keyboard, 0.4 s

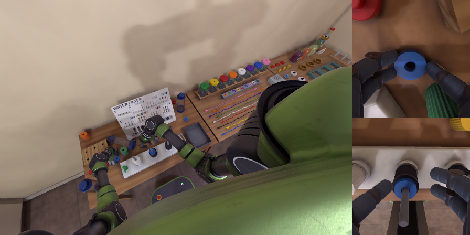R -167 839 289, 2 100 2, 84 -2 54, 46, tips 0 -32 145, 12 31 146, -12 31 146. L -434 992 233, 0 100 0, 4 0 100, 33, tips 0 26 146, 12 -24 147, -12 -25 147. Base. Camera 1010, 0 86 50, 100 0 0

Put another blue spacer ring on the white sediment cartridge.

R> d53 f14 w69 e16 j2 z4 L> d2 r60 s8 e3 x17 thumb 0 -14 -5 index 0 6 -3 middle 0 6 -3
